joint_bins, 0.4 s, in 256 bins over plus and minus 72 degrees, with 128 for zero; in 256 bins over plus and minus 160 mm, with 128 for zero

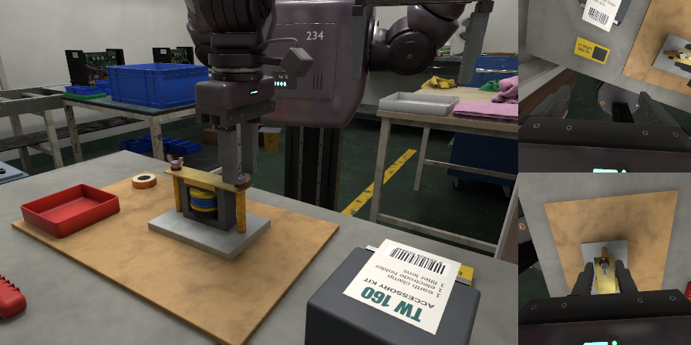R joints 137 -3 -133 84 -49 50 101, 511 12 121, 0 -1 -100, 98 -22 0, 34. L joints 160 28 -138 101 -78 55 142, 451 211 251, 0 0 -100, 0 -100 0, 110. Torso joints 573. Base. Camera 916 186 288, -88 -32 -36, -34 94 -1

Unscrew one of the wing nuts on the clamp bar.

127 129 128 129 129 126 129 0 128 128 128 128 128 128 128 255 128 128 128 128
